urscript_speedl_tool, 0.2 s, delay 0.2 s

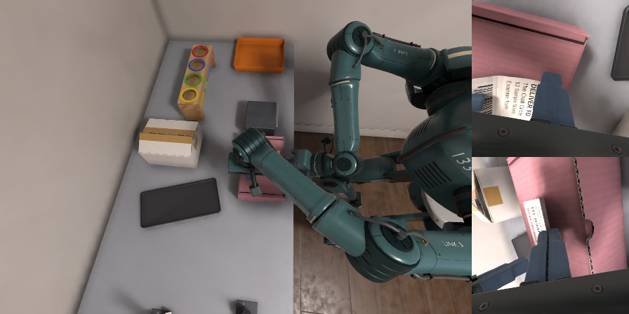R 101 657 276, -76 60 27, 61 79 -4, 0. L 10 645 232, 1 100 1, -100 1 7, 0. Base. Camera 756, -4 91 42, 100 5 0

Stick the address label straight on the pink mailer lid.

speedl(in_tool([0.000, 0.000, 0.000, 0.00, 0.00, 0.00]), a=5) # right
rq_move(255) # right
speedl(in_tool([-0.050, -0.004, 0.057, 0.00, 0.00, 0.00]), a=5) # left
rq_move(254) # left
set_base([0.000, 0.000, 0.00])
